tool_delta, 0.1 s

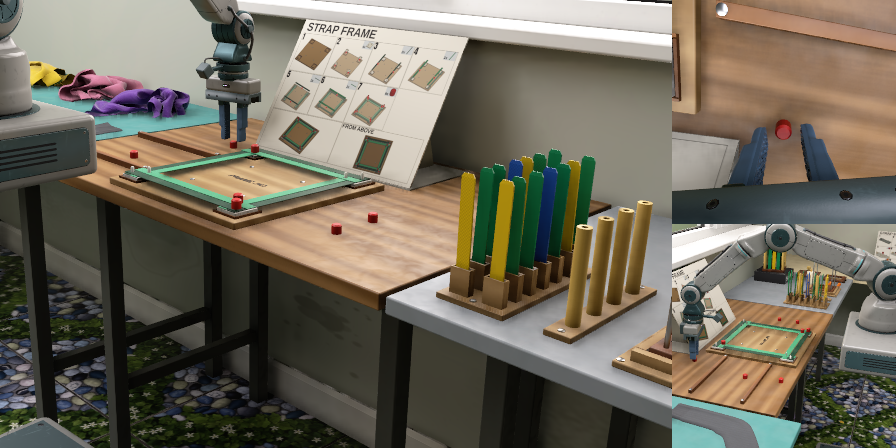R -206 393 1808, 0 100 0, -87 0 49, 30. Base. Camera 422, 1 31 95, 100 -3 0

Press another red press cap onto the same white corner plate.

R500500511500500500500 B500500500
